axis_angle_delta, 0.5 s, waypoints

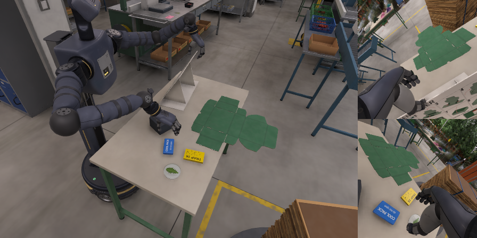R 519 -240 997, 0 0 -100, 99 17 0, 65, tips 15 6 124, 21 87 125, 4 87 126, -13 88 122, -28 89 109. L 571 353 1129, -24 4 -97, -96 14 24, 44, tips 15 -17 124, 21 -76 125, 4 -76 125, -12 -77 122, -28 -79 109. Base. Camera 664 -937 1721, -10 73 -68, 98 17 4

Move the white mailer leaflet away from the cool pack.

right position: -0.1 0.0 0.0; gripper: 6.6; thumb: 0.0 0.0 0.0; index: 0.0 0.0 0.0; middle: 0.0 0.0 0.0; ring: 0.0 0.0 0.0
left position: -1.6 0.2 -3.0; gripper: 3.2; thumb: 0.0 -0.6 0.0; index: 0.0 0.7 0.0; middle: 0.0 0.6 0.0; ring: 0.0 0.7 0.0; little: 0.0 0.6 0.0
base: 0.0 0.0 0.0
